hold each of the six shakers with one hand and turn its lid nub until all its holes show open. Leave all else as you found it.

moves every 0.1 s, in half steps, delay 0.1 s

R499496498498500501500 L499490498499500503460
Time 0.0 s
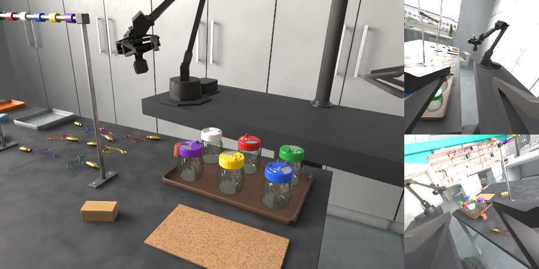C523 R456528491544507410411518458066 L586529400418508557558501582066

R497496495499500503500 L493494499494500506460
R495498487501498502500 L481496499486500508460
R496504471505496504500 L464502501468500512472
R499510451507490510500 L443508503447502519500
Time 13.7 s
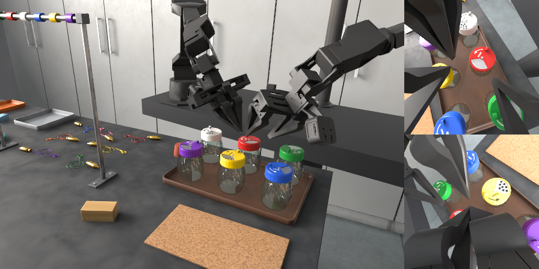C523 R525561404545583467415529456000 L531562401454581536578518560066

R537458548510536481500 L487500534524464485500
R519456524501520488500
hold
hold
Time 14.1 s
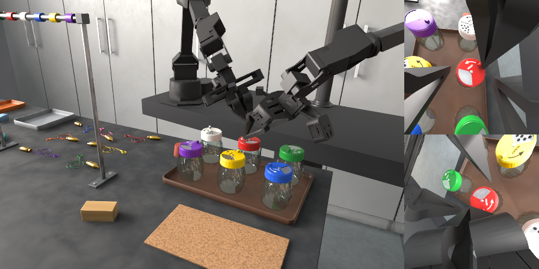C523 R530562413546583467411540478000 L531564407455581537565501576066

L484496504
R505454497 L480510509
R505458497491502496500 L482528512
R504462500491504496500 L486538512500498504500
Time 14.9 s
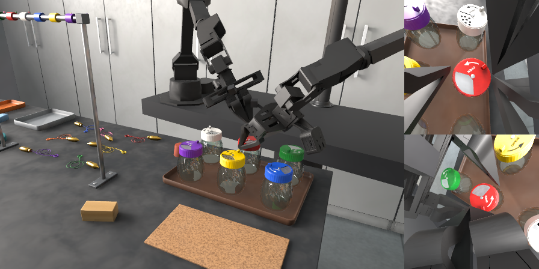C523 R530563414546582467411542480000 L529572408454581537564501577058

R506468499494504497500
R506466499 L499496503
hold
R505464497492502498500
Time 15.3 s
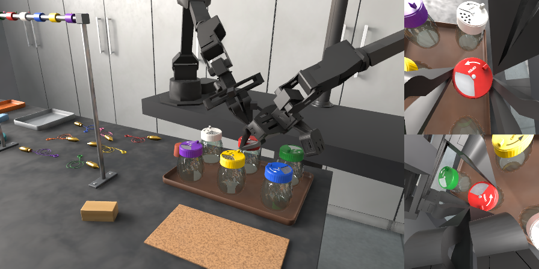C523 R531565414546582467411542482000 L529573408454581537564501577051

L499496503501500502490
hold
R504466495
R504484491495502496500
R506506486498502496500
R501526488501502497500
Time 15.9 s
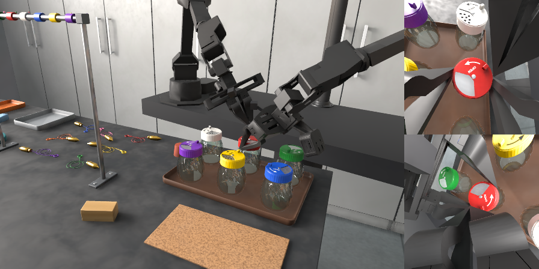C523 R531565414546582466411543483000 L529573408454580537564501577051

R491538491498498501500
R478514489483472511500
R466494487465446523500 L498496505
R458494484453422534500 L499494507
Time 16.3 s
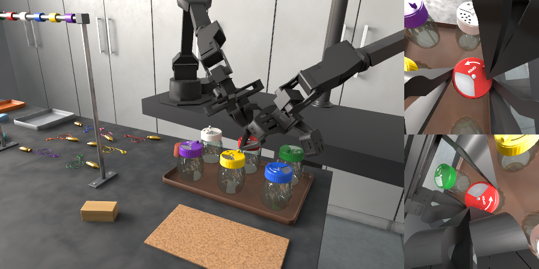C523 R531568413547582467413537468000 L528573408454580537563501577051

R457498478446412540500 L500494509498502501500
R459498474445408541500
R470498473445406541500 L499494512
R481498474443404542500
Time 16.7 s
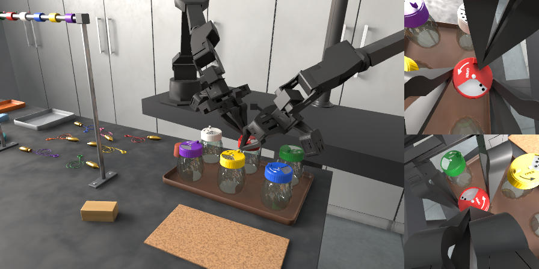C523 R526568411547582467439503421000 L528573408454580537563500578051

R488496473443404542500
R492496472443404542500
R497496472445406541500
R502496474451416535500
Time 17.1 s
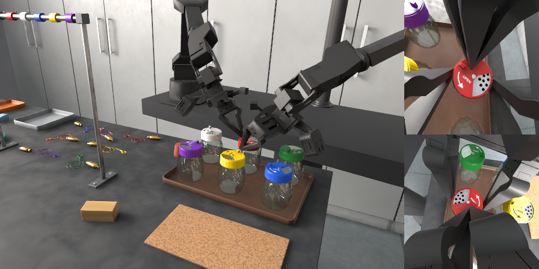C523 R525568408546582466492466406000 L528573408454581537563501578051

R507496476459430529500
R509496482472454519500
hold
hold
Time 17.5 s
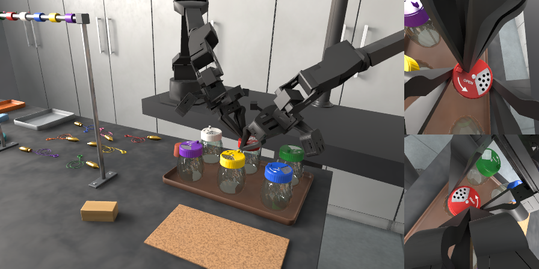C523 R525568406546582467526452416000 L528573408454581537562500578051

hold
R506458490493500499500 L498494510499502503500
R502426492489500497500 L498496505501500502515
R494416501489502497500 L499494503
